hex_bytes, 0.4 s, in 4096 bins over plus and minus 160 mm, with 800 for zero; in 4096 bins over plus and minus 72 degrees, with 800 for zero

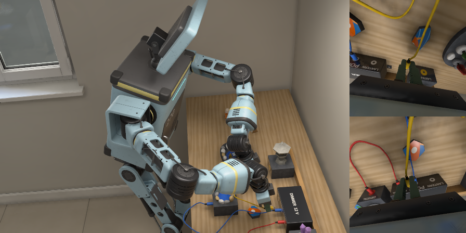R 238 1324 1118, 25 97 0, 1 0 100, 11. L 225 1333 1306, 39 92 1, -2 0 100, 11. Base. Camera 1398, -6 60 80, 99 10 0

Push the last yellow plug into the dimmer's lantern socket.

7D29B18BC7FC8017F4FFF7789988758057FF80DFF0800800800
